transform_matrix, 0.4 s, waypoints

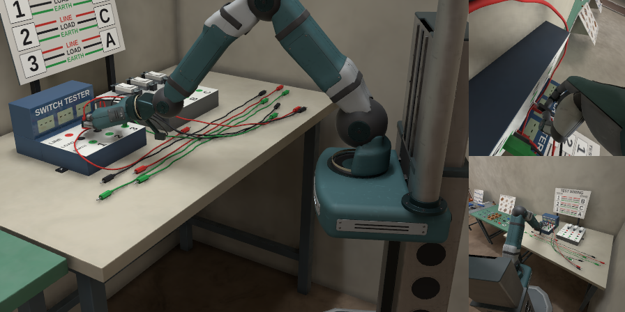R 726 -143 85, 64 -71 -31, 74 67 0, 1, tips 14 34 106, 19 56 108, 6 46 63. Base. Camera 203 1272 667, 10 -90 -43, -99 -11 -1
matrix: -0.207 0.743 0.637 0.726 0.232 0.670 -0.706 -0.143 -0.951 0.001 -0.311 0.085; gripper: 0.001; thumb: 0.014 0.034 0.106; index: 0.019 0.056 0.108; middle: 0.006 0.046 0.063
base: 0.000 0.000 0.000

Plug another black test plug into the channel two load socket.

matrix: -0.201 0.751 0.629 0.729 0.234 0.661 -0.713 -0.146 -0.951 0.004 -0.308 0.085; gripper: 0.000; thumb: 0.020 0.051 0.097; index: 0.022 0.040 0.096; middle: 0.006 0.045 0.063
